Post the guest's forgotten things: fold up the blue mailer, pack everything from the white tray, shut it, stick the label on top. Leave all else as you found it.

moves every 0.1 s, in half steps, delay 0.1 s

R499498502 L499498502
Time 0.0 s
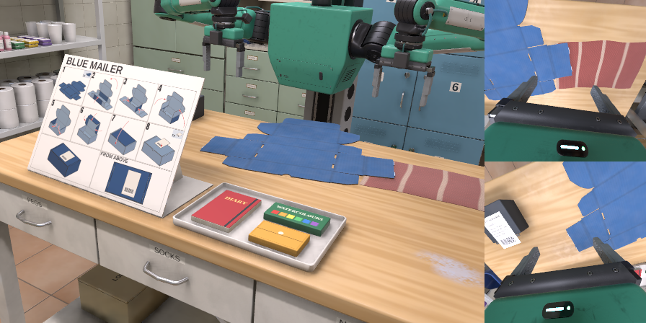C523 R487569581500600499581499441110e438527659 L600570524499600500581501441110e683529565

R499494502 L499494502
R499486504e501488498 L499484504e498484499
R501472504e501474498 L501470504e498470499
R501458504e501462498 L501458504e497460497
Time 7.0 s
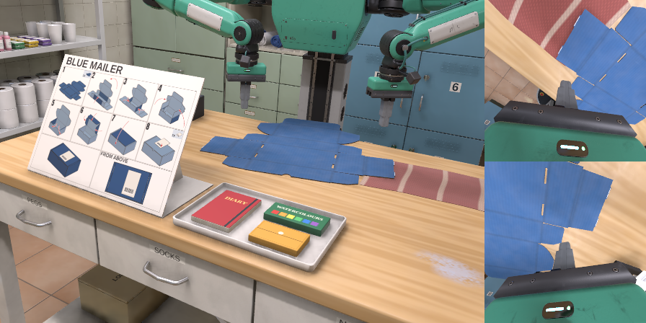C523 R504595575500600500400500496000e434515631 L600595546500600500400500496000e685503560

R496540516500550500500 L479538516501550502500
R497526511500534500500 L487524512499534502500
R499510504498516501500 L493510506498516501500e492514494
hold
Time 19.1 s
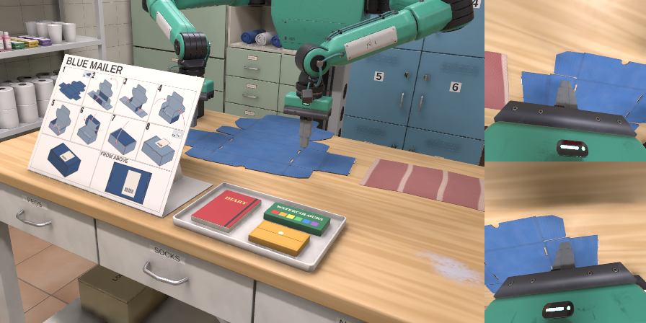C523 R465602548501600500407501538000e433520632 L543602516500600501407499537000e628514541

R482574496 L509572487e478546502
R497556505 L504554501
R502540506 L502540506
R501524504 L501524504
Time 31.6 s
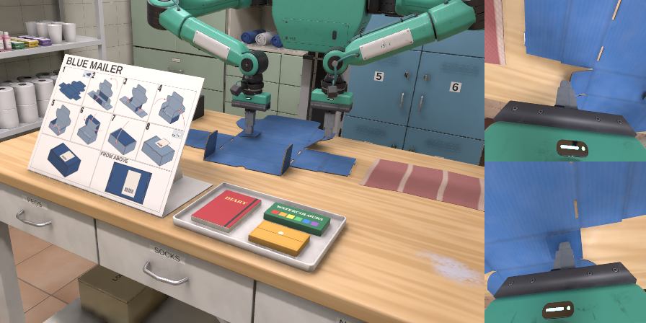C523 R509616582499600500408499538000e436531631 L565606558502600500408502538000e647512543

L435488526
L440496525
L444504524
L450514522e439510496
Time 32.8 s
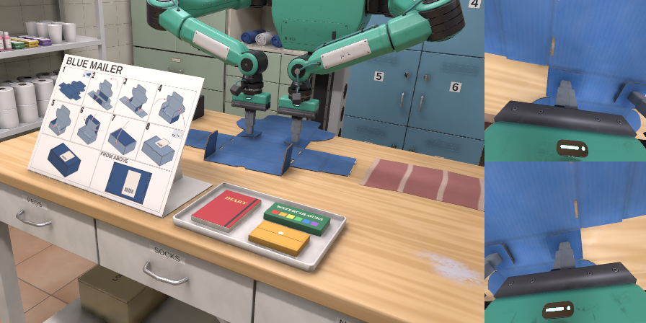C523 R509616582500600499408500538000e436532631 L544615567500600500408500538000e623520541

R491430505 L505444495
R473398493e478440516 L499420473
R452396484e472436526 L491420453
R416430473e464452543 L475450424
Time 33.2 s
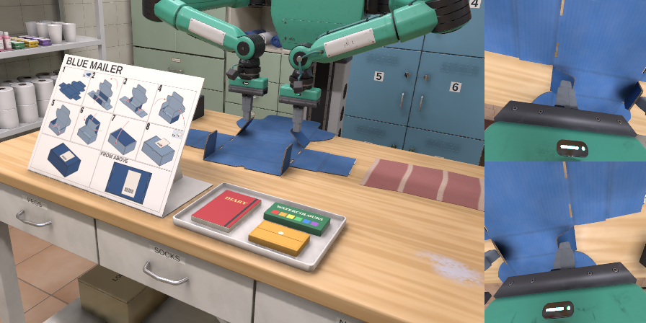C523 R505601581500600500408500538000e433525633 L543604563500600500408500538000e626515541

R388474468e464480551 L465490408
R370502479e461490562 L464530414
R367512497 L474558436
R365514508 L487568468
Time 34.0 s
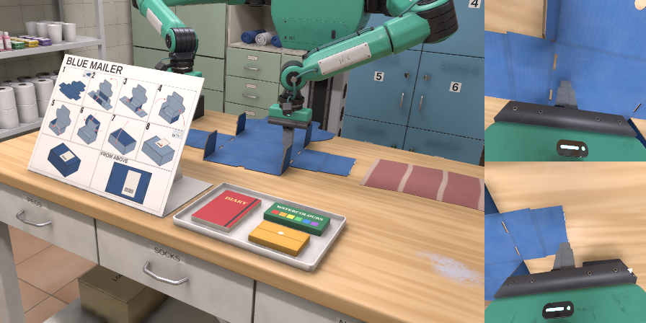C523 R455603578501600500408501538000e419519659 L535616543500600501408500538000e620521542

R480572503 Le496508501
R498558501 L504514501
R500542500
R502522499
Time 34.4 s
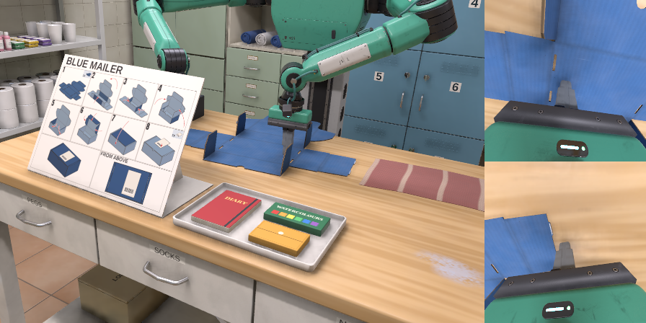C523 R450617579500600500408500538000e419526659 L535616543500600500408500538000e619522542

hold
hold
R508506498502502499500 L502514499
R513504494 L501512498500502500500
R519502493
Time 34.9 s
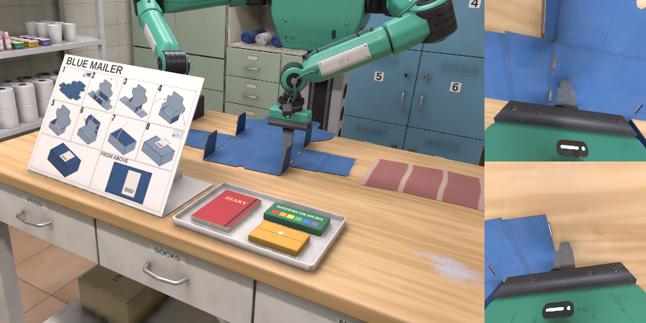C523 R450617579500600500408500539000e419527659 L535616543500600500408500538000e619522542

R525500491
R519490493e503492489 L502512499500500500500
R512476497
R511460495
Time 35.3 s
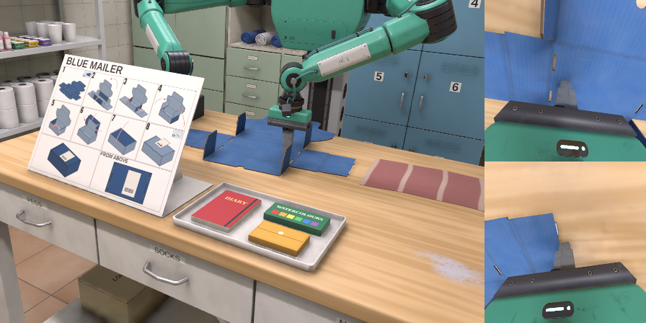C523 R453617578500600500408500539000e420526657 L535616543500600500408500539000e619522542

R519450493
R526448491
R534454489
R538466486
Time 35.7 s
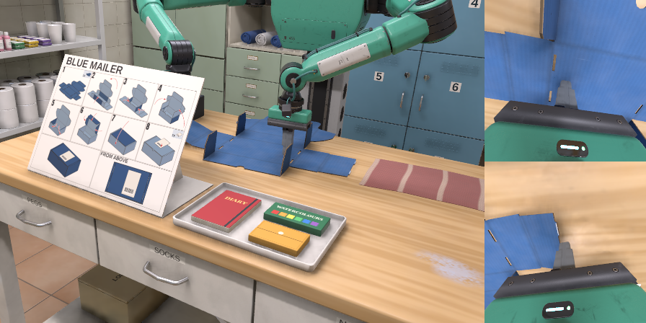C523 R455608577500600500408500539000e420522656 L535616543500600500408500539000e619522542

R538474486
R541464485
R549448481
R558440478
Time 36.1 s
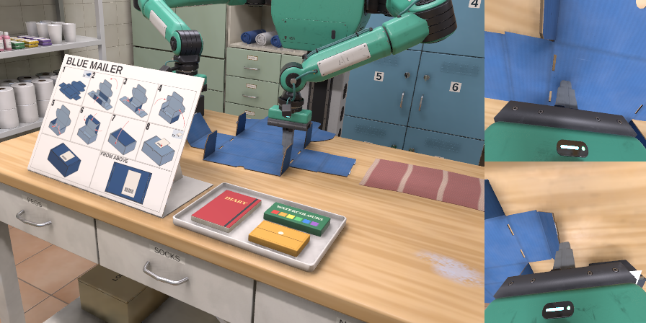C523 R462601574500600500408500539000e421520653 L535616543500600500408500539000e619522542

R567440473e521472455
R578448468
R586460466
R594478464
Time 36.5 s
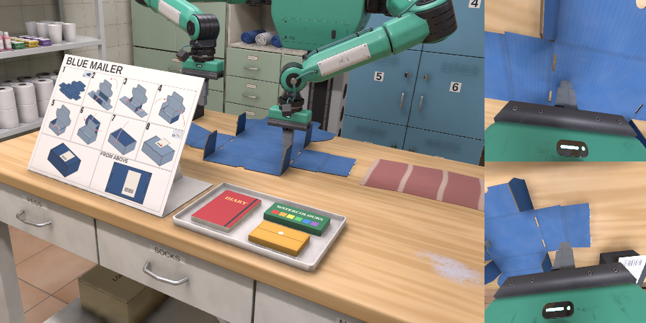C523 R475589568500600500408500539000e425515644 L535616543500600500408500539000e619522542

R595494462
R593512462
R582522467
R526504491
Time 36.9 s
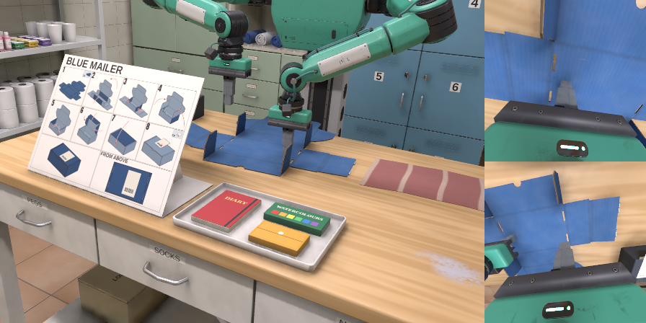C523 R495587560500600500408500539000e435516629 L535616543500600500408500539000e619522542

R465474516e479480522
R425458531
R424460531
R453474519500500500500
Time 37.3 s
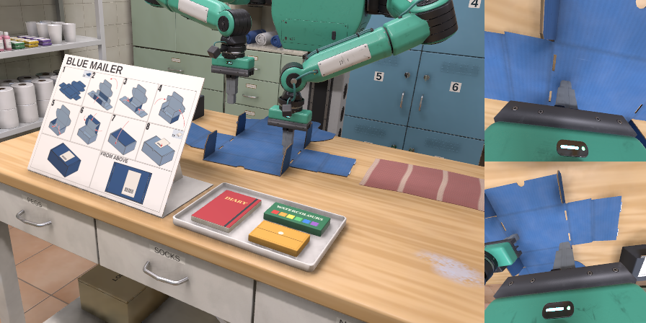C523 R492584561500600500408500539000e433513631 L535616543500600500408500539000e619522542

R483490507
hold
hold
hold
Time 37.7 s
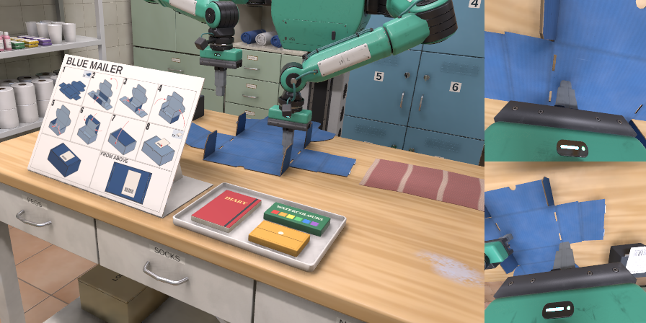C523 R486581564500600500408500539000e430512636 L535616543500600500408500539000e619522542

hold
hold
R502500499
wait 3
R470516512 L502512499
R436534526 L501512498
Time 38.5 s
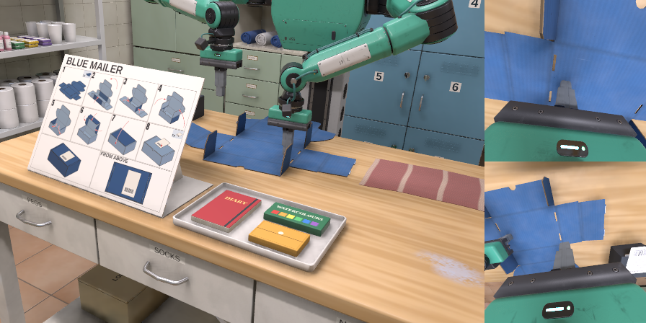C523 R486581564500600500408500539000e430512636 L535616543500600500408500539000e619522542

R412546536 L501512496
R405550538
R403552539e468514565
R407558538
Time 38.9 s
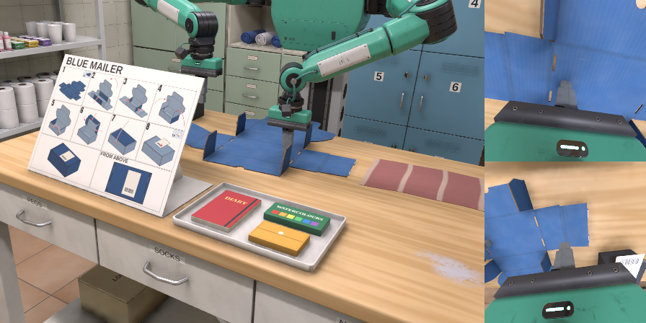C523 R469590571500600500408500539000e423516648 L535616542500600500408500539000e619522542

R423574531
R444590523
R466584513
R485566506
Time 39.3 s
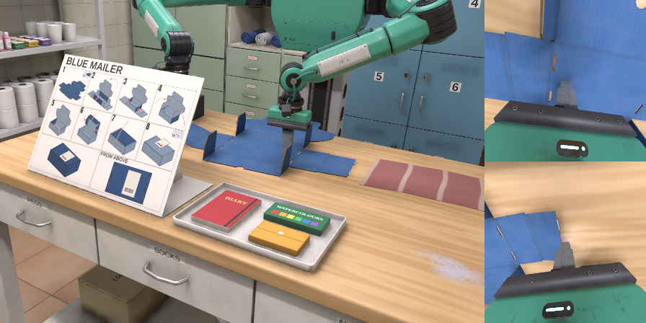C523 R453606578500600500408500539000e419521659 L535616542500600500408500539000e619522542

R504542499
R513522494
R519506493
R519496493
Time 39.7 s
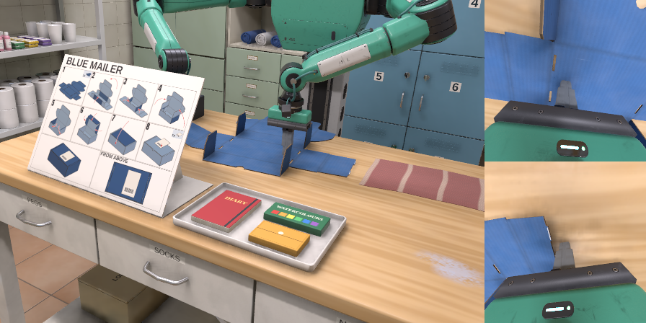C523 R451616578500600500408500539000e420526658 L535616542500600500408500539000e619522542

R519478493498500494500
R521462492494500487500
R523456492489500476500e490490525
R525460491487500466500e489498534
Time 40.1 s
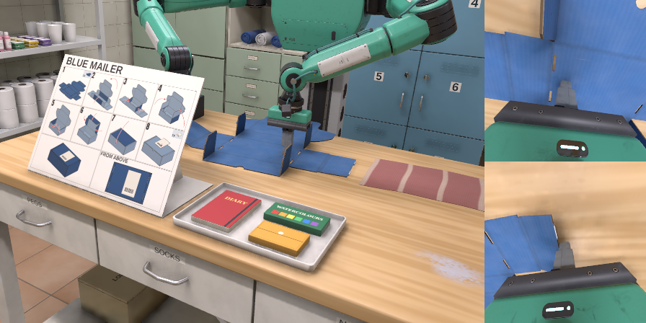C523 R455613576504600498408505539000e419526658 L535616542500600500408500539000e619522542

R525472491485500459500e488510541
R525484491484500455500
R525494491481500453500
R525502491481502453500
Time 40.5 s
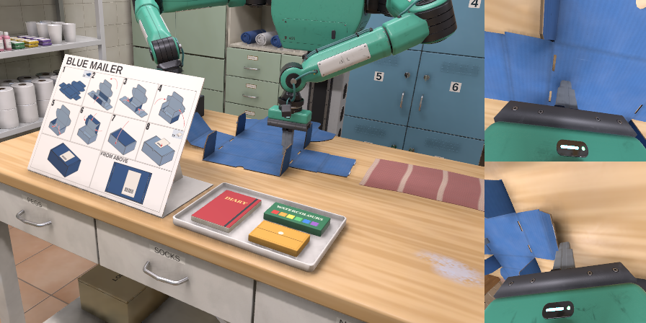C523 R460606575532594487414534537000e417527666 L535616542500600500408500539000e619522542

R525508491482502455500
R526506489483500461500
R528502488489500476500
R530494488498500494500
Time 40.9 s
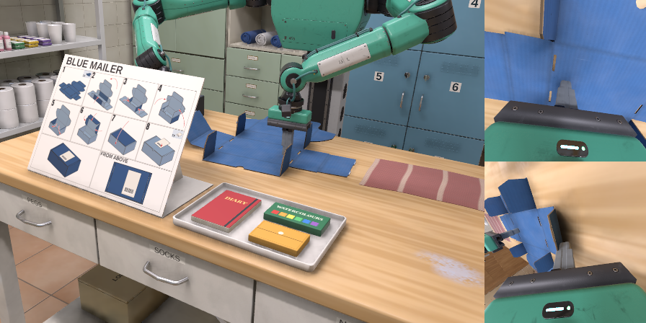C523 R464607573559577475429564530000e417536673 L535616542500600500408500539000e619522542

R534480489505500511500
R532464489511498526500
R534450489517498539500
R539442485519500547500
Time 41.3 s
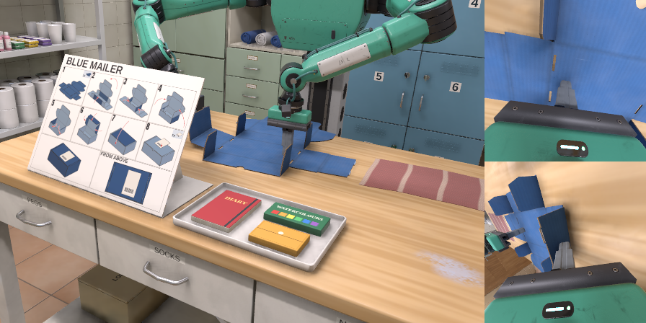C523 R470603570555580477426560532000e418533669 L535616542500600500408500539000e619522542

R552436480520500552500e525422400
R565438474521500554500
R582450465520500552500
R593466460517500547500
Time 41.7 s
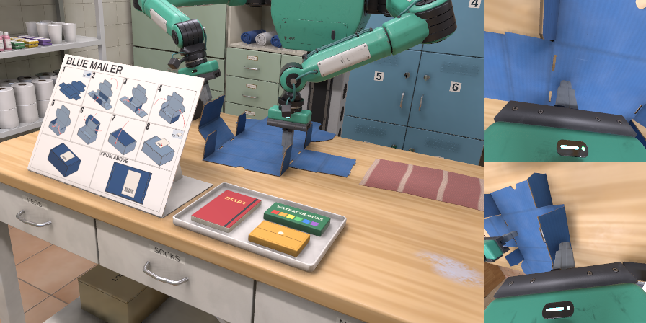C523 R480591566525596490411527538000e422518650 L535616542500600500408500539000e619522542

R597494459511500534500
R584512465505500519500
R525502491
R463474516
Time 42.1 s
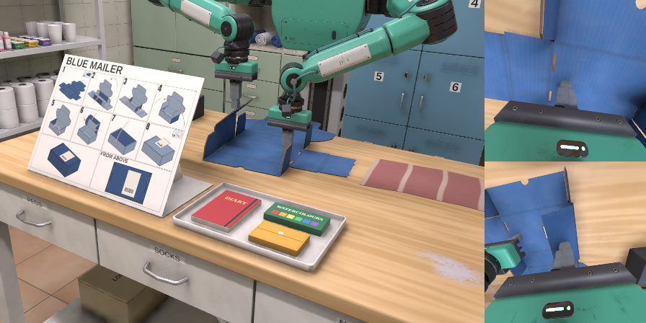C523 R499589558501600500408501539000e438513625 L535616542499600500408499539000e619522542

R425458531
R425460531500500500500
R453474519
hold
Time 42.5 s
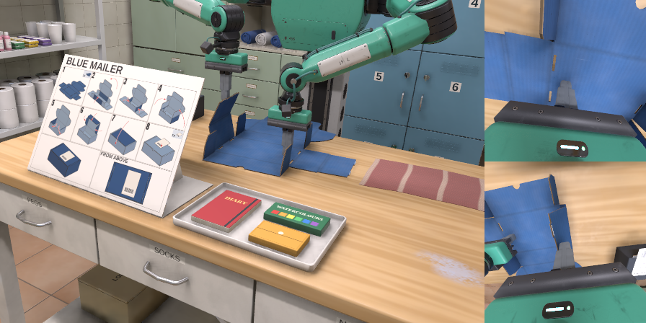C523 R488582563500600500408500539000e431510634 L535616542500600500408500539000e619522542

R500498500
hold
R500496500 L506506500
R499482498e500486500 L517476493
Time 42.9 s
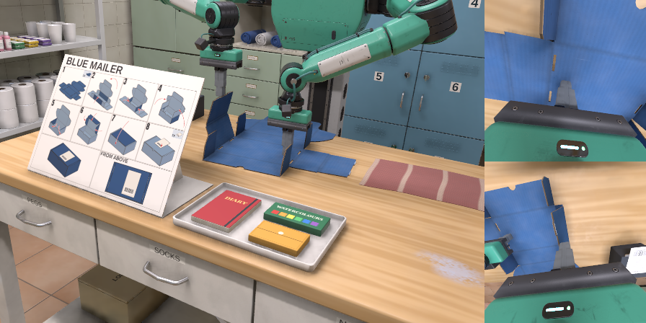C523 R486581563500600500408500539000e430509635 L535616542500600500408499539000e619522542

R501470496 L535446484
R521474492 L570448468
R542490488 L607476460e598480502
R543500484 L628494451e606488509
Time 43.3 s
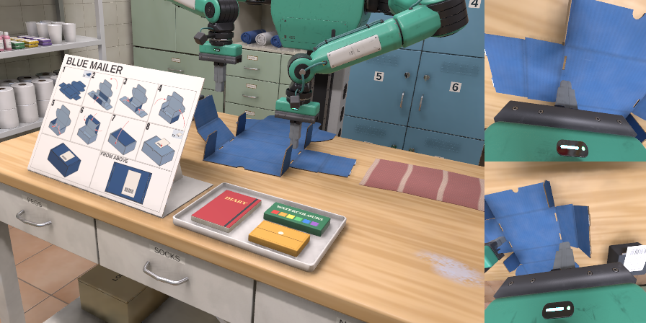C523 R487577562500600500408500539000e431506635 L542609538500600500408500539000e627517541

R532502487 L627498449e604492515
R515502496 L625500449e603496522
L616504456e589494523
Re503498497 L589520468e559508519
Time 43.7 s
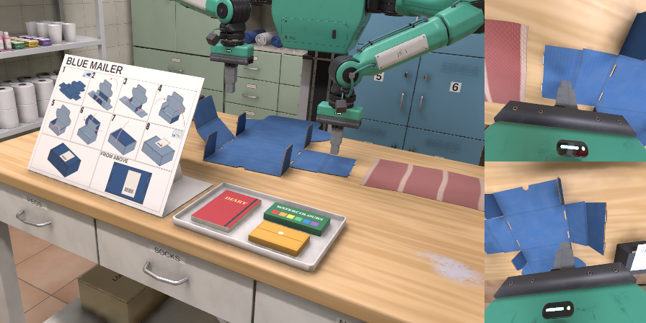C523 R494577559500600500408500539000e435507630 L568609527499600500408499539000e651514544

L552534479e525520510
L523544492e498526501
L506540500e489520497
L501522504
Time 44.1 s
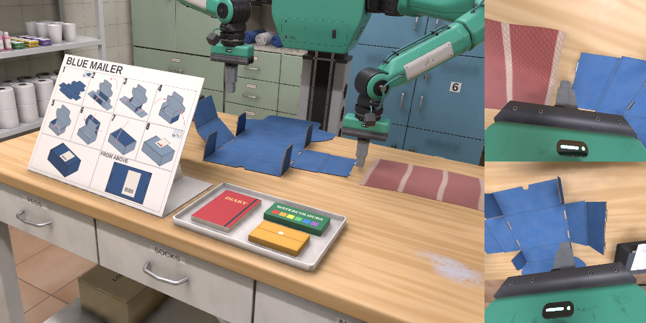C523 R494577559500600500408500539000e435506630 L582615521499600500408499539000e660516547

L499508502
hold
hold
R504532499
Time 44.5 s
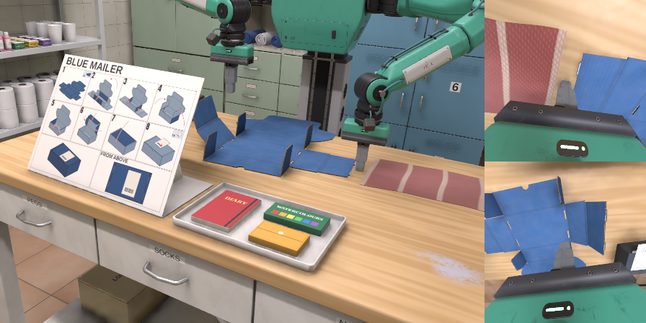C523 R494578560500600500408500539000e435506629 L582617521500600500408500539000e660517547

R508566498
R510592497
R509598495
R512604497
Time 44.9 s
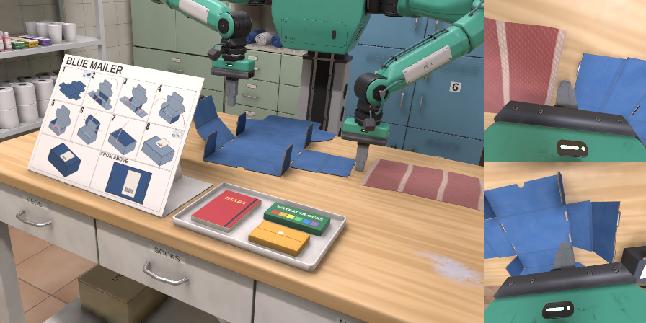C523 R495589559500600500408500539000e436512627 L582617521500600500408500539000e660517547

R510602497
R508580498
R506560500
R504546501 L495504504
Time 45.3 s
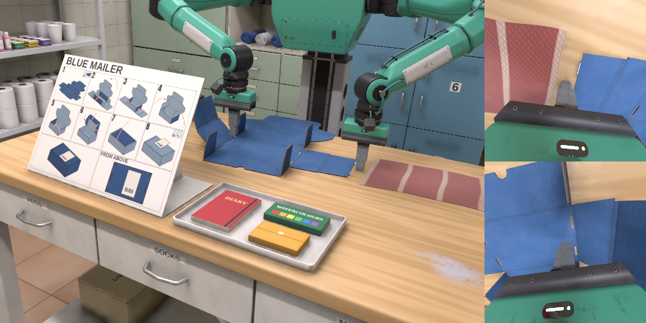C523 R497610558500600501408500539000e440524624 L582617521500600500408500539000e660517547

R502538499 L489502507
R498522501 L484502509
R499514502 L480500510
L483490507
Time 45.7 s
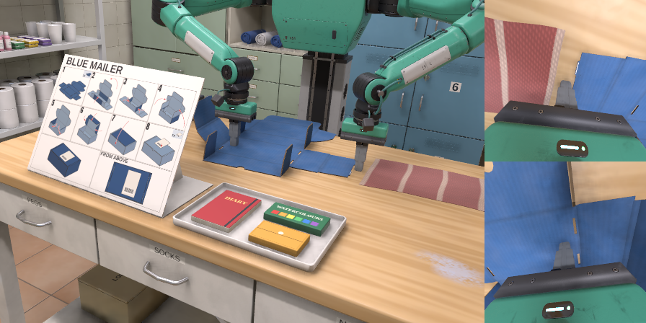C523 R497617558500600500408500539000e442528624 L581617522500600500408500539000e658517546

L489476505
L487460506501500504500
L479450508505500509500
L472454510510500522500
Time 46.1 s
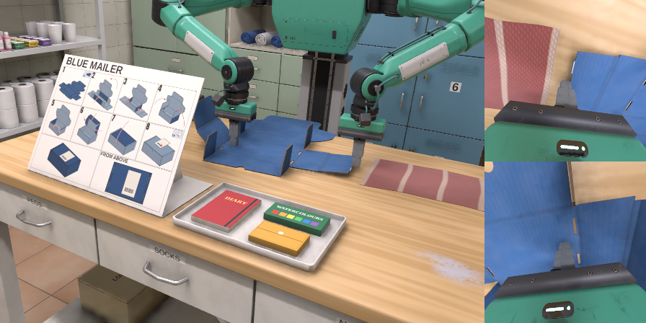C523 R497617558500600500408500539000e442528624 L579613523500600500408500539000e659516546

L466462513514500536500
L467476515518500545500e549520522
L469490515519500549500e546532523
R501514502499498498500 L467504515522500550500e539544522
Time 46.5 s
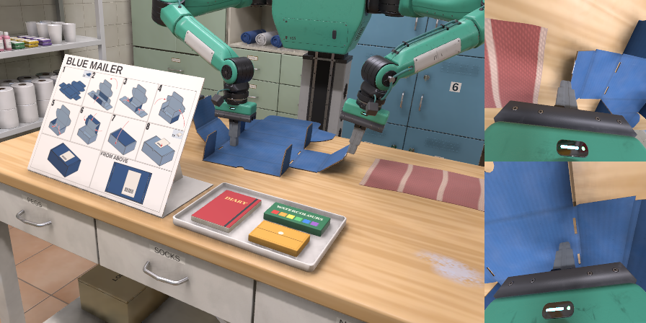C523 R497617557499600500408499539000e442528624 L575605525478597509410476538000e667517550

L469512515522500550500
L472508512519498547500
L476504511515498539500
L474500511509500525500
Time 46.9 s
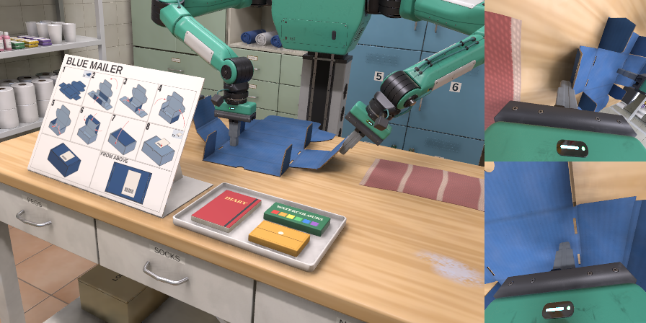C523 R497617557500600500408500539000e441528624 L569607527447582523425442532000e674527554

L468492513502500508500
L463478516495500491500
L466464513489500476500e461452471
L466450513486500462500e444426461
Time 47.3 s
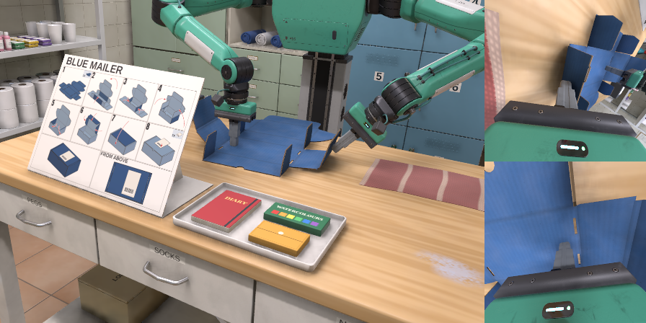C523 R497617557500600500408500539000e441528624 L564605529441577525429436530000e674529554

L461438515481500453500e424416456
L449434520478500448500e398412453
L436438524478500448500e370414457
L417450531478500448500e341424463
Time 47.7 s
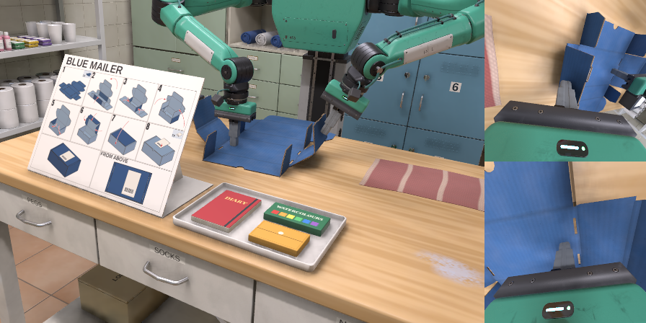C523 R497617557500600500408500539000e442528624 L556594533467593515414463536000e659513547

L406466536479500454500e328440476
L403492539485500469500e342470489
L418512533491500484500e377500498
L478502510496500493500e459498501
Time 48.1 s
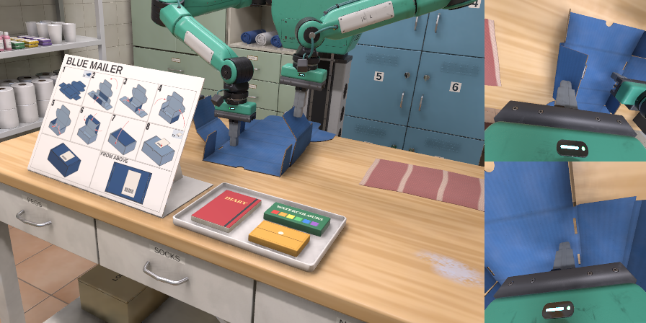C523 R497617557500600500408500539000e441528624 L537587540497600502408496539000e626501542

R501510502 L538474486e534482501
R501490502 L575458469e575478502
R501464502 L578456468e580480505
R497430503500500500500 L573456472e575480509
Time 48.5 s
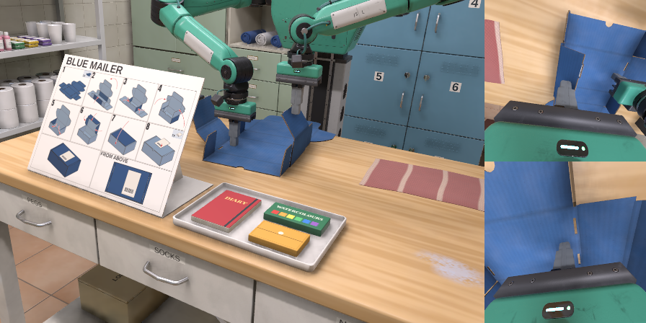C523 R497616558500600500408500539000e441528624 L540584539500600500408500539000e628498542

R491416506 L565456478e563482510
R494442508 L541472489
hold
hold
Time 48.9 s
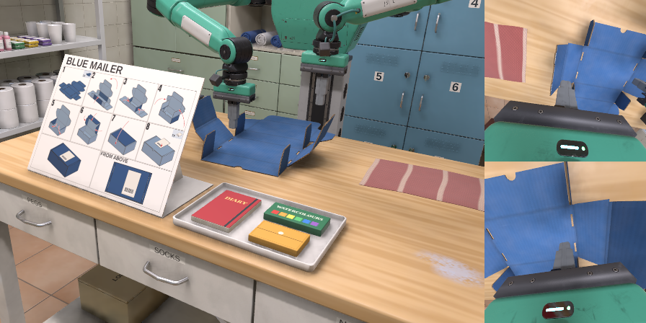C523 R496603558500600500408500539000e438520626 L553576534499600500408499539000e642494544

hold
hold
hold
R501496504
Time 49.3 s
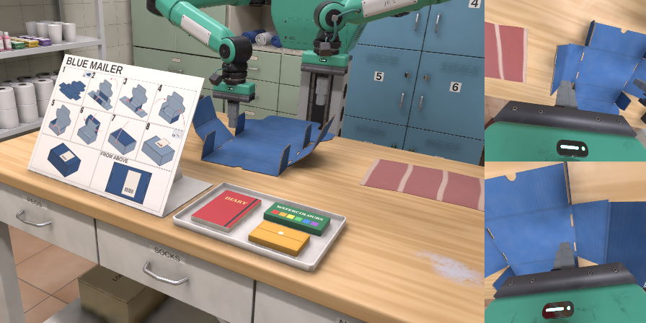C523 R496603558500600500408500539000e438520626 L553576533500600500408500539000e642494544

L501498504
R501498502
hold
hold
R493460521496502501536 L475524478515500494536
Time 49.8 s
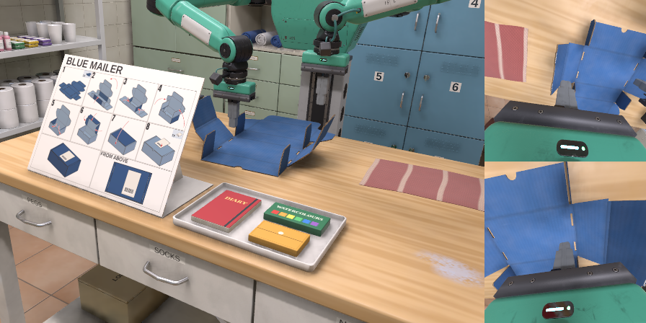C523 R496602558500600500408500539000e438520626 L553576534500600500408500539000e642494544

R487428543491502505500 L450550452528500488500
R494452570480502510500e461462546 L434560441533502485500
R513496592472502512500e466484544 L435556443531502485500e423542492
R524514595470500512500e475504536 L443552449528500488500e369570505
